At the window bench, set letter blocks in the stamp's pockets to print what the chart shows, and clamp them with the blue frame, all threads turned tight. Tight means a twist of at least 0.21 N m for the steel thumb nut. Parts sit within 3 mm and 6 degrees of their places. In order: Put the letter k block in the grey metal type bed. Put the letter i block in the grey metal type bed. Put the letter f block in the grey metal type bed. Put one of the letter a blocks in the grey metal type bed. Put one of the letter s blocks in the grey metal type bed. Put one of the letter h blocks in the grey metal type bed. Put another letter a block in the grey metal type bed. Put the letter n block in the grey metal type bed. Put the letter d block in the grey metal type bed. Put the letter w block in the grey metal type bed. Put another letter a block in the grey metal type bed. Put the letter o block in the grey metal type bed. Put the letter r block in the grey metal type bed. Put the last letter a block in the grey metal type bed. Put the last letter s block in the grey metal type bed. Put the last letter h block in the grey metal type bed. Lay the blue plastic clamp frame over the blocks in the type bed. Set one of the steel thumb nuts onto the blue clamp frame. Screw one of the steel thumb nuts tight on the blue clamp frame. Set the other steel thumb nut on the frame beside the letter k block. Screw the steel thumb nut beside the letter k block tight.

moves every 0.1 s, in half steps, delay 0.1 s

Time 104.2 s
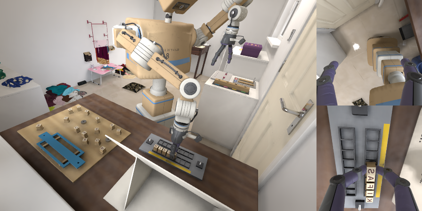C532 R530626358499600498454498411011t500490645i500517646e491531391 L596549461500600500416500446126t500575646i500426647e618472512

R498506504
R497504502
hold
hold
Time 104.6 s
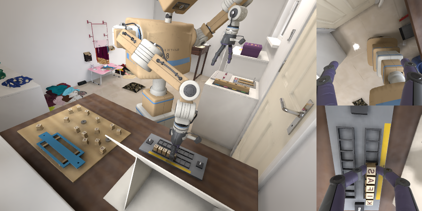C532 R530627358499600498454498411011t500490645i500517646e492532391 L596549461500600500416500446126t500575646i500426647e618472512

Rt500520489i500466481
Rt500507497i500487496
Rt500499500i500501500
Rt500497500i500503500
R498496504t500496500i500504500
R498494504t500485500i500511500
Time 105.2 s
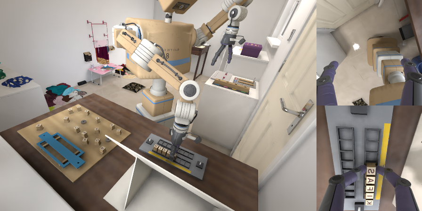C532 R530627358499600498454498411017t500486645i500520646e492532391 L596549461500600500416500446126t500575646i500426647e618472512

R497486502502500499500
R495478503503502498500i500504500
R480468506503508498500
R460462513502514499500t500500501
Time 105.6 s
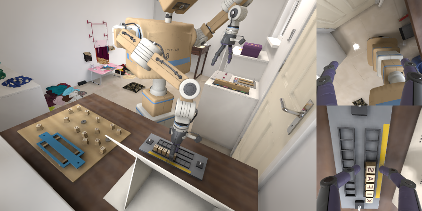C532 R529625358500600499453499411039t500472645i500528646e489529390 L596549461500600500416500446126t500575646i500426647e618472512

R430472521502524499500t500500501
R405486531502534499500
R385496537503542501500
R372496543501548502500
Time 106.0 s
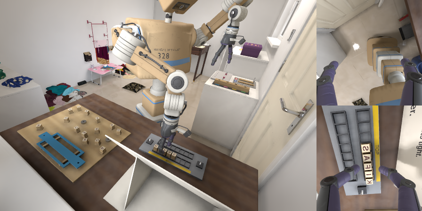C532 R514620363501600499437500422038t500472646i500527646e466525383 L596549461500600500416500446126t500575646i500426647e618472512

R367498550501550502500
R370498550503550501500
R372498553503550501500
R371498556503550501500
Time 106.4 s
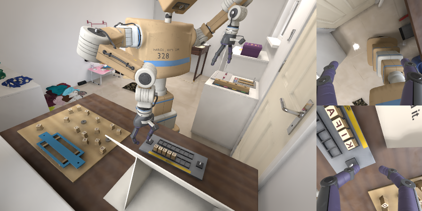C532 R491620371501600499417500445038t500472646i500527646e444526383 L596549461500600500416500446126t500575646i500426647e618472512

R372498561501550502500e381504545
R372498565501552502500
R378498566501550502500
R378500569503550501500
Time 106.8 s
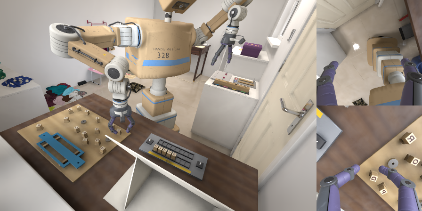C532 R465620383501600499402500478038t500472646i500527646e418527393 L596548461500600500416500446126t500575646i500426647e618471512

R380498572503550501500
R382498575503550501500e401520625
R384500579501550502500e413514639
R385500580501550502500e432486645 Le496502498
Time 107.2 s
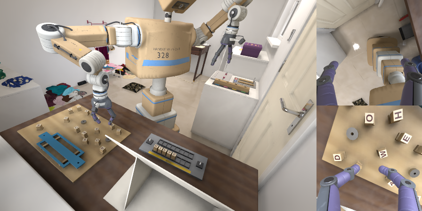C532 R440620398501600500401501514038t500472646i500527646e395530416 L596549461500600500416500446126t500575646i500426647e618472512

R387496582501550502500e453456644
R385494583501550502500
R390496584499550503500
R394498586500550500500
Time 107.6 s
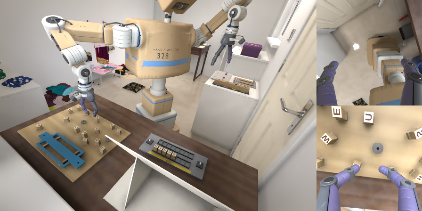C532 R413620417500600500414500552038t500472646i500527646e383523456 L596549461500600500416500446126t500575646i500426647e618472512

R408500582500544500500
R420502574500540500500e518458577
R446504552501528502500e513456533
R465502534501518502500e508464509
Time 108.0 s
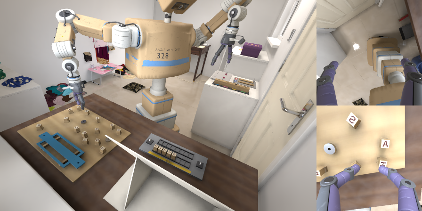C532 R395621433501600500434500575038t500472646i500527646e386515473 L596549461500600500416500446126t500575646i500426647e618472512

R484502516e503484505
R496498508498502501500e502494503
hold
hold
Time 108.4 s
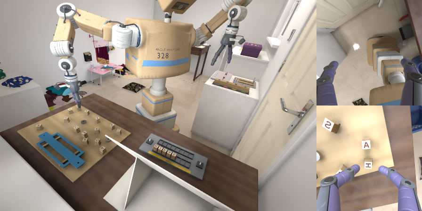C532 R392621436500600500438500579038t500472646i500527646e387513474 L596549461500600500416500446126t500575646i500426647e618472512

R501498502
hold
R500502500t500505500i500496501
R500512500e497504488
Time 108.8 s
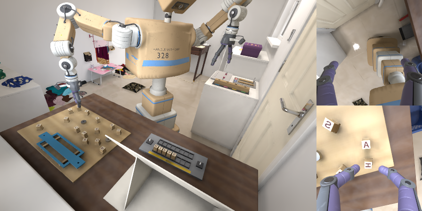C532 R392622436500600500438500578038t500472646i500527646e387513474 L596549461500600500416500446126t500575646i500426647e618472512

R501520502t500506500i500495500e495504482
R499524503t500505500i500494500e495506482
R501520502t500505500i500494500e495506482
R501512502t500505500i500494500e497500485
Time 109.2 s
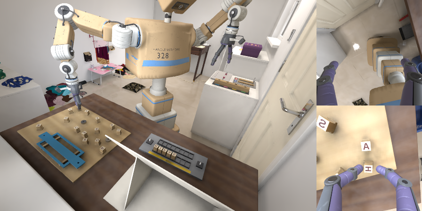C532 R392627435500600500438500578023t500481646i500520647e386514470 L596549461500600500416500446126t500575646i500426647e618472512

R501504502t500505500i500494500e498496487
Rt500505500i500494500
Rt500503500i500499500
Rt500511495i500482492
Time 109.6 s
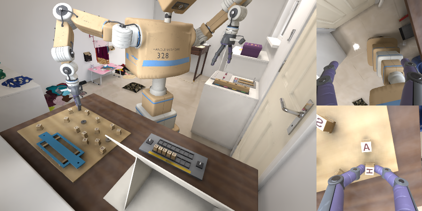C532 R392628435500600500438500578015t500485647i500516648e386514468 L596549461500600500416500446126t500575646i500426647e618472512

R499492503t500522488i500466481
R499480503t500530482i500456470e504480499
R504464499500502500500i500457471e508460487
R509450489500504500500e512444475
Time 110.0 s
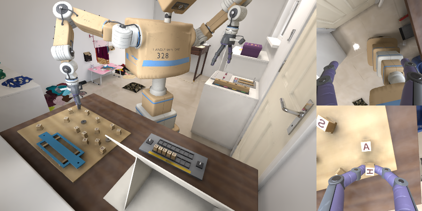C532 R392624435500600500438500579011t500487645i500515646e387510467 L596549461500600500416500446126t500575646i500426647e618472512

R523454470500508500500
R543470449500516500500
R564486430500522500500
R583494419500528500500
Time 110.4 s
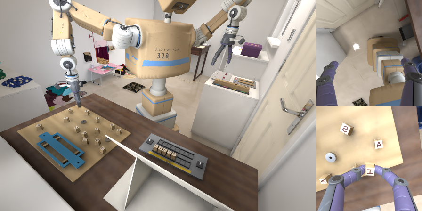C532 R400618425499600500447500585011t500487645i500515646e387505457 L596549461500600500416500446126t500575646i500426647e618472512

R600498415499532498500
R609498421500534500500e504552386
R614498430500532500500e517564382
R618496435500532500500e530572380
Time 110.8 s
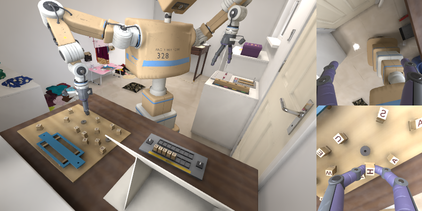C532 R422618408500600500467500594011t500487645i500515646e388515433 L596549461500600500416500446126t500575646i500426647e618472512

R620498442500534500500
R624496447498534501500
R627498452498534501500
R631498457500532500500e603560389
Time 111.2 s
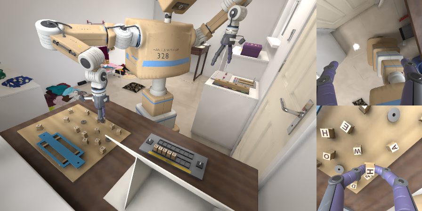C532 R444618397500600500487500599011t500488645i500515646e396527415 L596549461500600500416500446126t500575646i500426647e618472512

R631498462500532500500e614528398
R629494463498532501500e628496408
R633496468498534501500e633482422
R633496472500534500500e637466438
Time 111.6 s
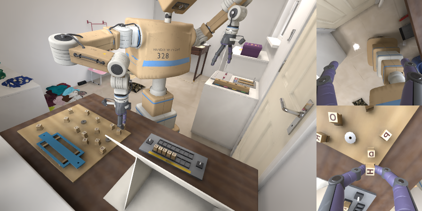C532 R471618388500600500510500599011t500488645i500515646e418534393 L596549461500600500416500446126t500575646i500426647e618472512

R633496475500532500500e641456455
R631496476497532499500e642460471
R625498481497530499500e627482488
R615500484499528498500e618484499
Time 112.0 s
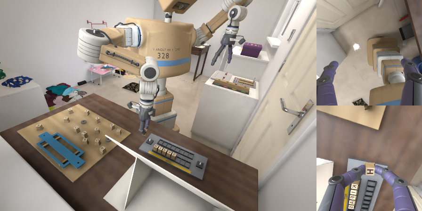C532 R501618381499600500536500593011t500488645i500515646e454526382 L596549461500600500416500446126t500575646i500426647e618472512

R588502491499522498500
R559502494499514498500
R530504499
R512502499499502498500t500528484i500456470
